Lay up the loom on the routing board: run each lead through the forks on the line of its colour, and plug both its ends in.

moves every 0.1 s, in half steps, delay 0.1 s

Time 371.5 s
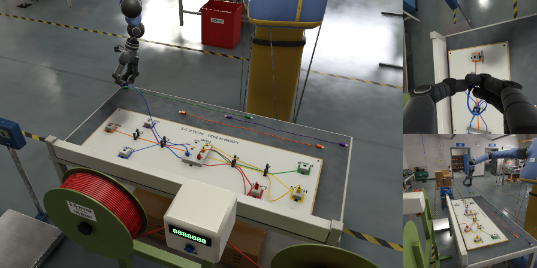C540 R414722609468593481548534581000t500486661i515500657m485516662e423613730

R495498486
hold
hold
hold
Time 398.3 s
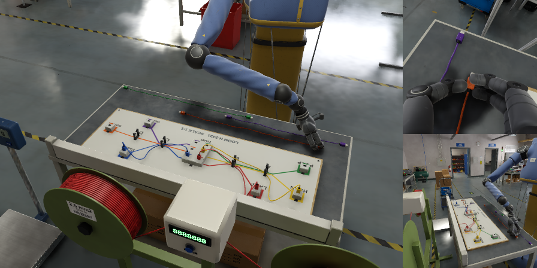C540 R649790572552582476482484403005t500484658i515508659m485515660e503698630

R487442499498496504500t500507496i500497499m500491496
R472420498496492508500t500507496e472446471
R456402497495488514500t500509495i500497499m500489495e463426463
R439386497493484517500t500511494i500496498m500487494e459412461
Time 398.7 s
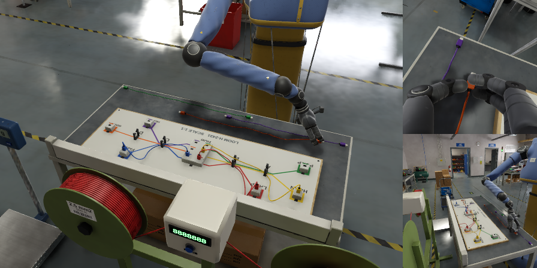C540 R646779572551583476485481403003t500485658i515505657m485516661e499691627

R432376498492482520500t500512493i500496498m500486493e458400459
R426372497494482522500t500513492i500496498m500484492e459394461
R426374497494480522500t500514491i500496498m500482490e463388463
R420384499492480523500m500481489e460390472
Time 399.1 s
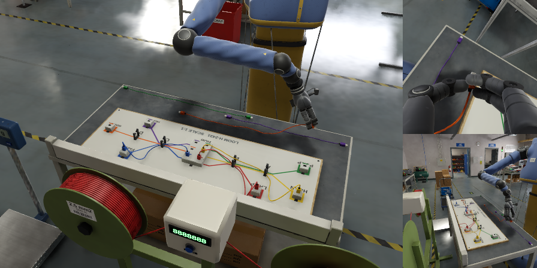C540 R631753571542587476499474403000t500486659i515501656m485517661e489672620

R412398502492480523500t500516490i500495498m500479489e458398486
R399422507492480523500e447412506
R385446512492480523500e436428527
R371472517492482523500e424446548
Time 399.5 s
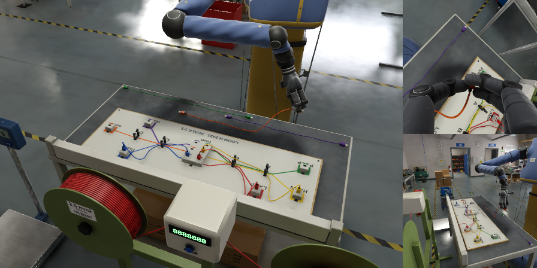C540 R611732571532591475518468407000t500487659i515499656m485517662e478650618

R362490521492482523500t500516490i500495497m500478487e417458566
R359500523492482523500e416470578
R359502523492482523500e419474586
R359504523492480523500t500515491i500496498m500478488e419472593
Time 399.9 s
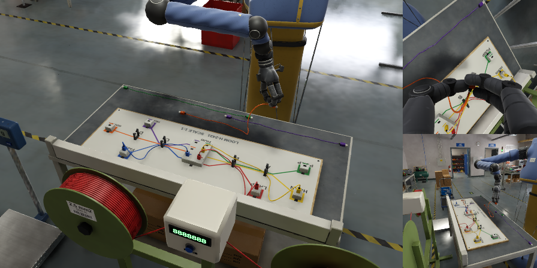C540 R581729575521594472535466413000t500487659i515499656m485517662e461641632

R359504523492480523500t500515490i500496497e422474601
R359502523491482521500t500516490i500495497m500477487e427476610
R359502523491482521500e430472615
R359504523491482521500
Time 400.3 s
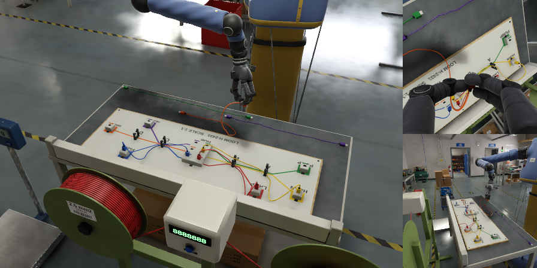C540 R549730580510594467553467422000t500487659i515499656m485517662e444635653

R359502523491482521500
R360502525491482521500
R360502525491482521500e456474633
R359502523489482523500e463468633
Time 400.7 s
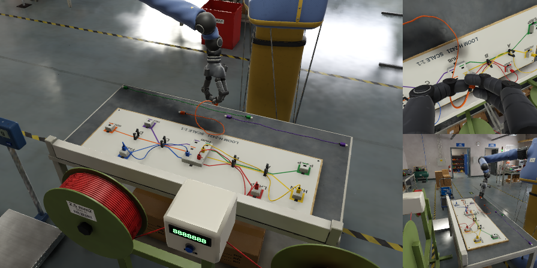C540 R517731584501592462568472433000t500487660i515499656m485517662e431630680

R360502522489482523500e469466631
R366504523490482520500
R377506515490482520500
R414516501488482521500
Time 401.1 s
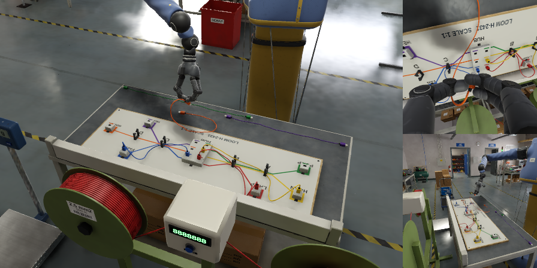C540 R486733589492589455581479445000t500487660i515499656m485517662e425623707

R458528479488482521500
R512544455489482523500
R556556435489482523500m500476486
R585564426490482520500
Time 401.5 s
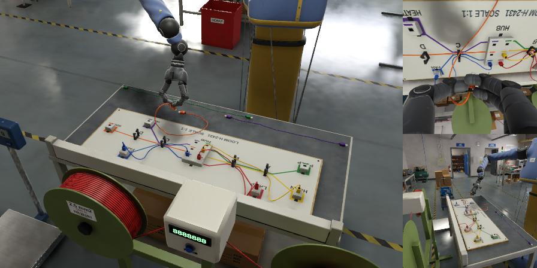C540 R474739584486584447590489458000t500487660i515499656m485517662e424625712

R590564427490484517500e526562400
R579562438491486514500e527556414
R558556450491490511500e525550435
R534552465495494506500
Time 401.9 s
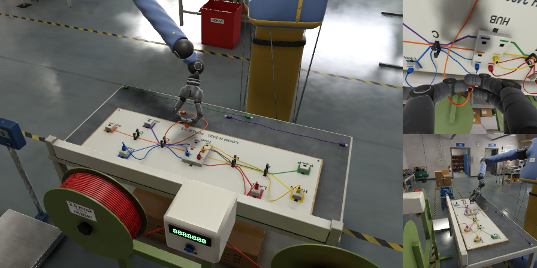C540 R490753569481578440595499469000t500487660i515499656m485517662e429638691

R517548475497496502500
R507542483
R505536489
R504524492
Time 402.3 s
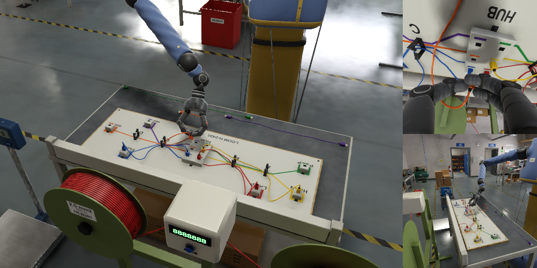C540 R493764562481576438596502472000t500487660i515499656m485517662e433645684

R504514495t500515491i500496497m500477486
Rt500511494i500498499m500480488
Rt500508496i500501500m500482490
Rt500507496m500483490
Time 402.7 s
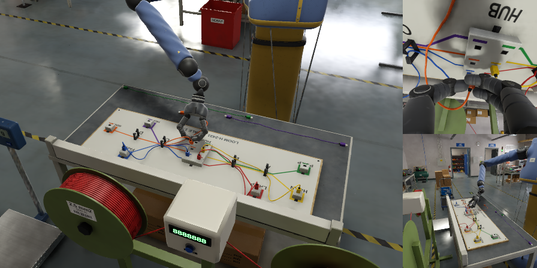C540 R493769561481576438596502473000t500487660i515499656m485517662e434647682

Rt500508496i500501500
hold
hold
R503502500
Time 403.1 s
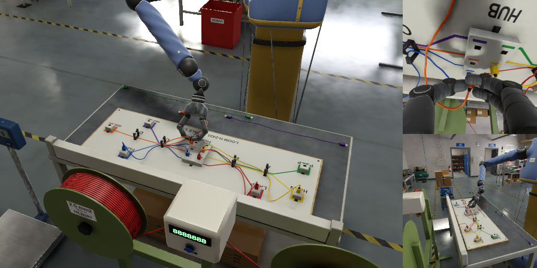C540 R493769561481576438596502473000t500486661i515500657m485516662e434647683

R504508502
R504516505501500502500
R502522503501500504500
R502518503
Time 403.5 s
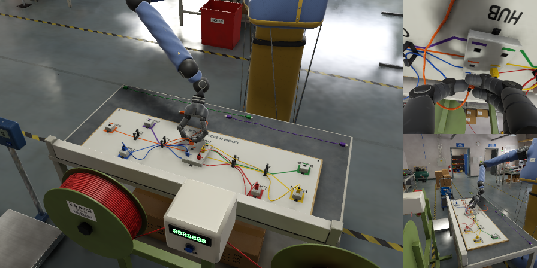C540 R493771561481576438596502473000t500486661i515500657m485516662e435649682

R504510502501498502500
R504504502
hold
hold
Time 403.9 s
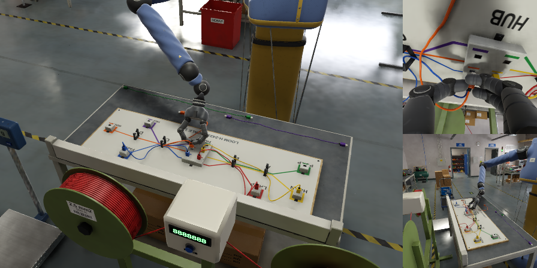C540 R494775561480576439596504473000t500486661i515500657m485516662e436650681

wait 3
R501496502
R497496502
R492496503498502501500
R491496504e498494501
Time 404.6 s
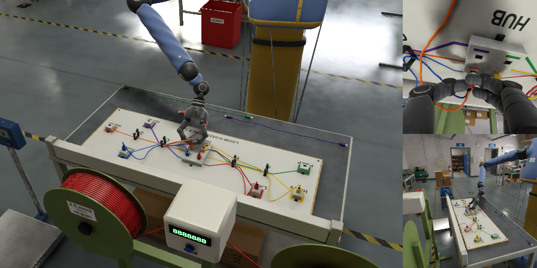C540 R493774561480576439596504473000t500486661i515500657m485516662e435650681

R495498504
R499500498
R502502499
R501500502
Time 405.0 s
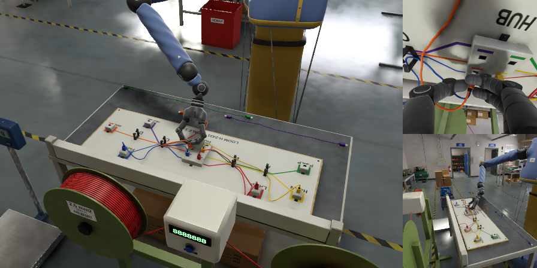C540 R491775561479576438596504473000t500486661i515500657m485516662e435649681

R502500503
R502502503
R501496502t500510494i500499499m500482489
hold
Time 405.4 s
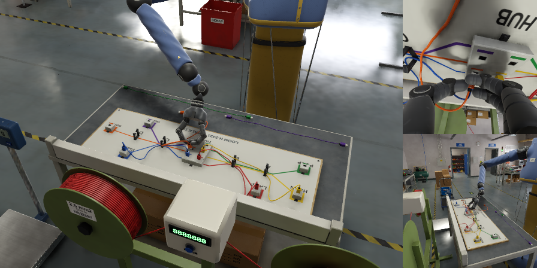C540 R491775561479576438596504472000t500486661i515500657m485516662e435650681

hold
Rt500510495
hold
hold
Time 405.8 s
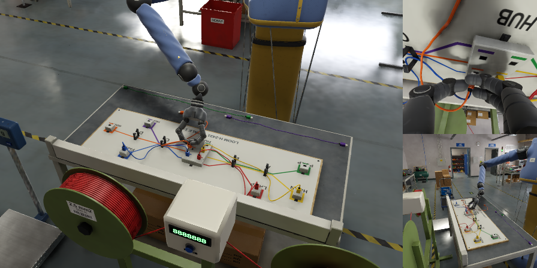C540 R491775561479576438596504473000t500486661i515500657m485516662e435650681

R509496499503498498500t500508495i500500501m500484490
R515496497505498496500
Rt500508496
R504498499502500499500
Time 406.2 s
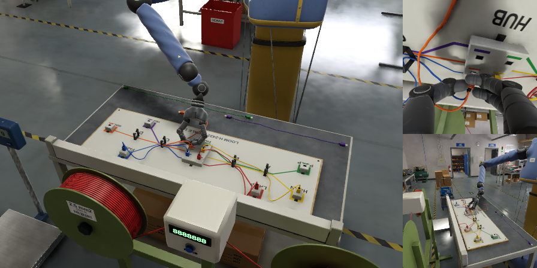C540 R493775561481577440596503474000t500486661i515500657m485516662e436650680

R500500500
R497498500
R494498499
R494498499498500501500
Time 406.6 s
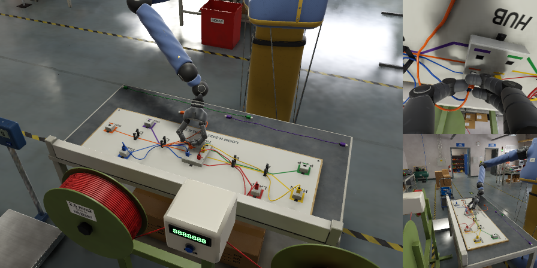C540 R492776560482578440596503474000t500486661i515500657m485516662e436650680

R502498499495504511500
R507500503492506520500
R511500505491498519500t500510494i500499499m500483490
R508500504493490515500t500512493i500497498m500481489
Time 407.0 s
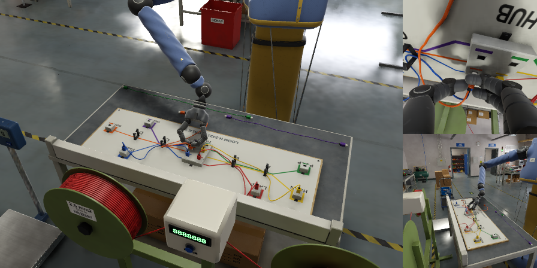C540 R492776560474574438595510472000t500485661i515500657m485515662e437652678

R506500505495486514500t500514492i500496497m500480488
R506500505494486512500t500515491i500496497m500479487
R508500504491500511500t500517489i500495496m500478486
R508502504490512510500i500495496m500477485
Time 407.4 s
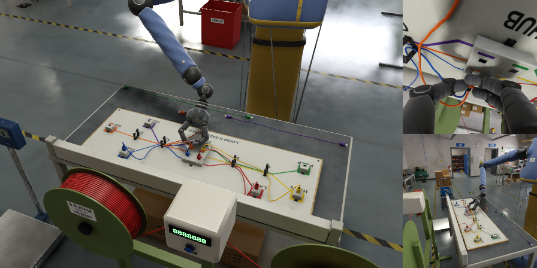C540 R493776561473569433596518479000t500486661i515499657m485516662e437652678

R508504504493506507500t500517489e512512479
R505504506494494505500
hold
hold
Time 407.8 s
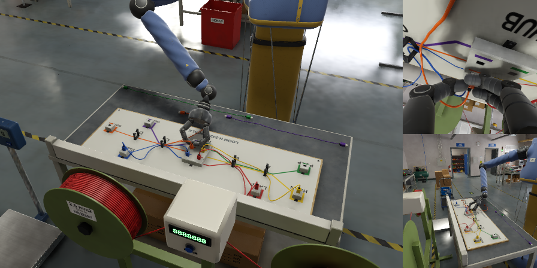C540 R494776561468564430595521476000t500486661i515499656m485516662e439654675

hold
R505500506
R505500511498502501500
R507502513494498499500
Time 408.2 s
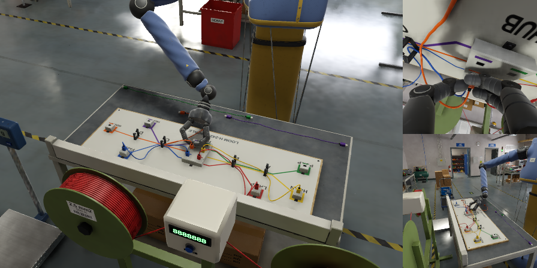C540 R494776562468563429595521476000t500486661i515499656m485516662e439654675

R505502511492496499500
R506502508496502505500
R508502504503510510500
R503500498505506504500
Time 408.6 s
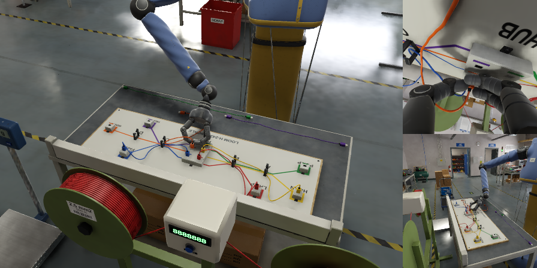C540 R495777563466560428594521474000t500486661i515499656m485516662e440655674

R498500497505498496500
R497500500504496495500
R498498501
hold
